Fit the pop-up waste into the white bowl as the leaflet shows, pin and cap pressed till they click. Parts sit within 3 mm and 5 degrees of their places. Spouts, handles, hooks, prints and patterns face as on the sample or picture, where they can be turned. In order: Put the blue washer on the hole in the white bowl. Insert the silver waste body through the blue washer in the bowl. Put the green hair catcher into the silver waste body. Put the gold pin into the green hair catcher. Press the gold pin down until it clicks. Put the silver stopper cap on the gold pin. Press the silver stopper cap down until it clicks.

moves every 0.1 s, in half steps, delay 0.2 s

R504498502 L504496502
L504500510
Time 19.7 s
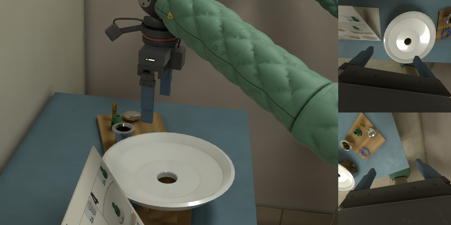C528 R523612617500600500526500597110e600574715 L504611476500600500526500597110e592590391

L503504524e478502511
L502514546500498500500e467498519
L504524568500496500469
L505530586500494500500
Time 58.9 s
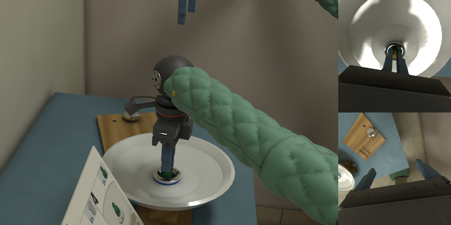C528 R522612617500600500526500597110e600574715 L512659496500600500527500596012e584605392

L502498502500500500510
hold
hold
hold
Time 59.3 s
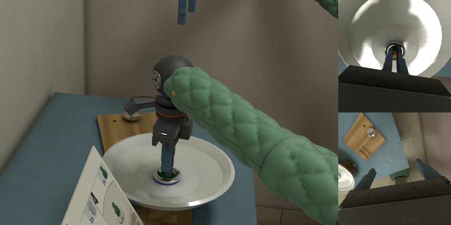C528 R523611617500600500526500597110e600574715 L512659496500600500527500596022e584605392

hold
L504490502
L504480502
L504476502
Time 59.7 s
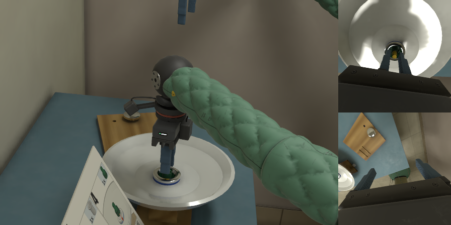C528 R522612617500600500526500597110e600574715 L512659496500600500527500596022e584605392

L502478502
L502484502
hold
hold
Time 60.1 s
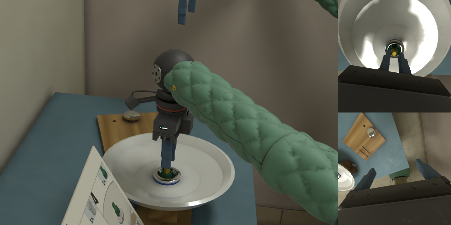C528 R523611617500600500526500597110e600574715 L512655496500600500527500596022e583604392

L502496500500500500478
hold
hold
hold
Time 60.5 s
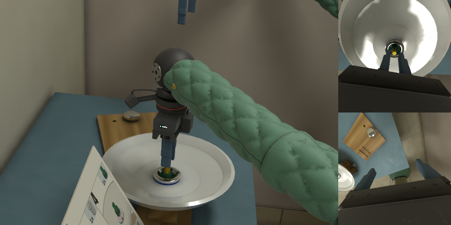C528 R522612617500600500526500597110e600574715 L512655496500600500527500596001e584604392

L502498502
L502504502
L502510502
L504512500
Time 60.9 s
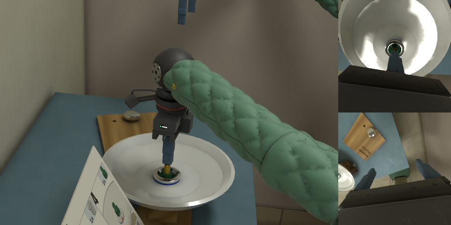C528 R523611617500600500526500597110e600574715 L512655496500600500527500596000e583604392

L504512500
L504516500
L502520500
L502524500
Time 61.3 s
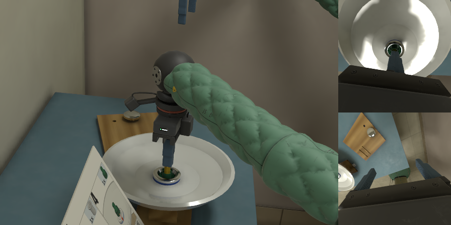C528 R523611617500600500526500597110e600574715 L512657496500600500527500596000e583605392

L502526500
hold
hold
hold
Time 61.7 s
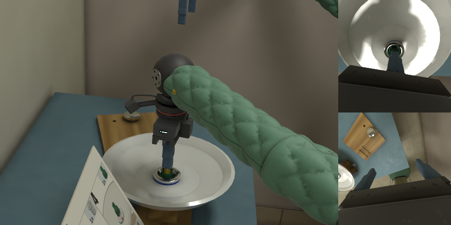C528 R523611617500600500526500597110e600574715 L512658496500600500527500596000e583606392

L502512498
L502506498
L502500500
L504494500500500500522
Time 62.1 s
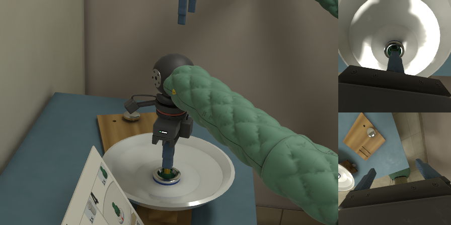C528 R522612617500600500526500597110e600574715 L512658496500600500527500596000e583606392

L504492500
hold
hold
hold
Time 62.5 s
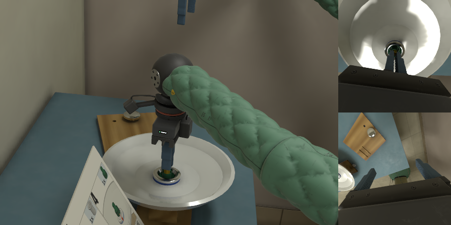C528 R522612616500600500526500597110e600574715 L512658496500600501527499596022e584606392

L502504502e492492506
L502512502e492494506
L502512500
L504508500
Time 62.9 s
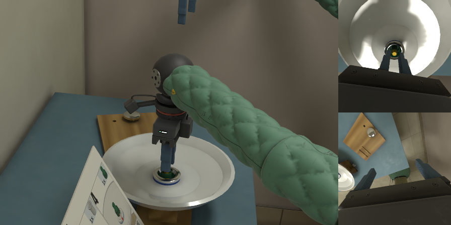C528 R522611617500600500526500597110e600574715 L512659496500600500527500596022e583605392

hold
hold
L502498502500500500478
hold
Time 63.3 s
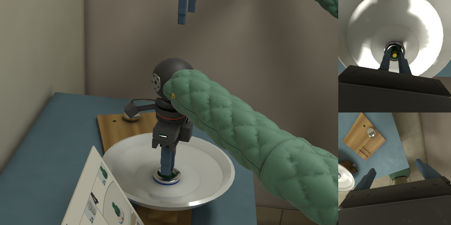C528 R523611617500600500526500597110e600574715 L512660496500600500527500596022e584606392

hold
hold
hold
L502492500
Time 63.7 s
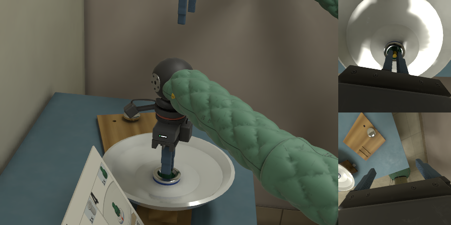C528 R522611617500600500526500597110e600574715 L512660496500600500527500596012e583606392

L502488500
L502486502
hold
hold
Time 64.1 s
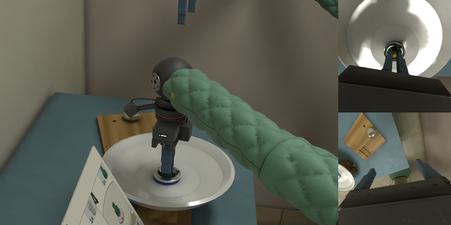C528 R522612617500600500526500597110e600574715 L512659496501600501527499596012e584606392

hold
L504500500
L504506500
hold
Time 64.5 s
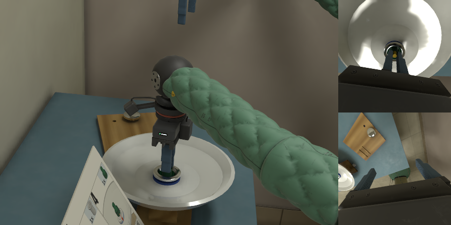C528 R522611617500600500526500597110e600574715 L512659496500600500527500596012e584606392

L502498502500500502512
L502498502
hold
hold
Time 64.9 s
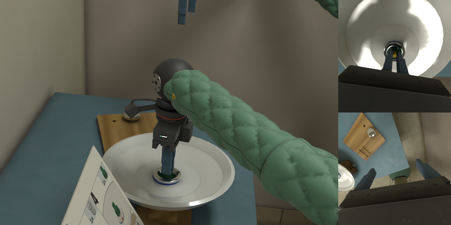C528 R523611617500600500526500597110e600574715 L512660496500600500527500596024e584606392

hold
hold
L504482502
L502464506
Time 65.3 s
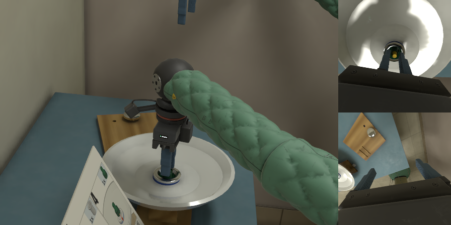C528 R522612617500600500526500597110e600574715 L512661496500600500527500596024e584606392

L497448524
L490442548500500500540e457448541
L483452575498500500540
L479464597498500500540
